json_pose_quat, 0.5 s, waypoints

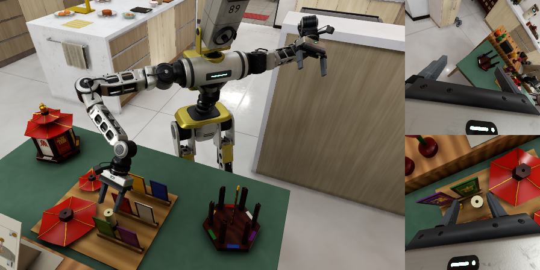R 394 -538 151, 36 -46 -81, -79 -61 0, 62. L 304 311 496, 74 -32 -59, -15 -94 32, 110. Base. Camera 1049 -472 953, -71 31 -63, 37 93 3
{"right": {"position": [0.394, -0.538, 0.151], "rotation": [0.135, 0.854, -0.419, 0.277], "gripper": 0.062}, "left": {"position": [0.304, 0.311, 0.496], "rotation": [0.179, 0.891, -0.002, 0.417], "gripper": 0.110}, "base": [0.000, 0.000, 0.000]}

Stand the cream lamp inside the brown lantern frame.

{"right": {"position": [0.393, -0.541, 0.142], "rotation": [0.135, 0.854, -0.418, 0.278]}}
